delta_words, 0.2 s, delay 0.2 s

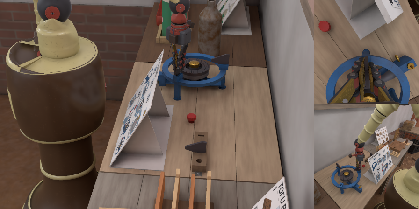R 74 976 1775, -1 100 0, -80 -1 60, 7. Base. Camera 1130, -1 55 84, 100 1 0

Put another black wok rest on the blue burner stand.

R down 7 close 7 B500500500
